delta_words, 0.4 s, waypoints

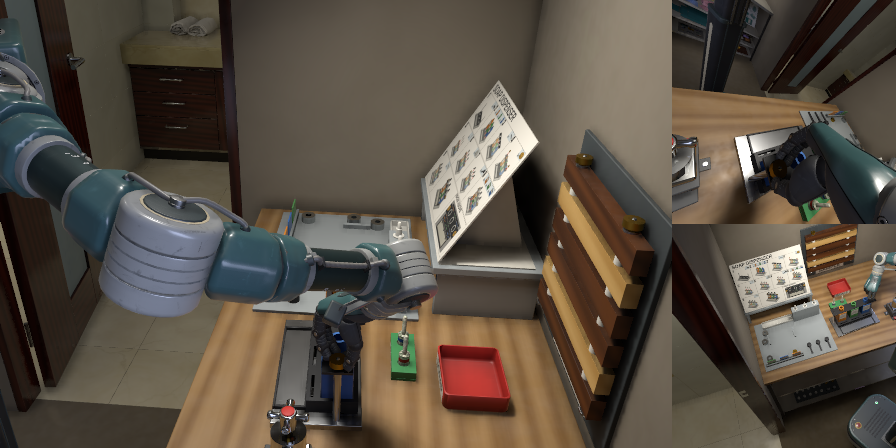R 19 610 715, 1 100 0, -65 0 76, 21, tips 13 27 124, 23 64 125, 6 62 125, -10 43 56, -22 42 51. Base. Camera 750, 1 47 88, 100 -2 0

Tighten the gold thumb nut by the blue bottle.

R left 2 near 1 tipaway 0 open 10t501494500i500507500m500507500r500499501l501499501 B500500500
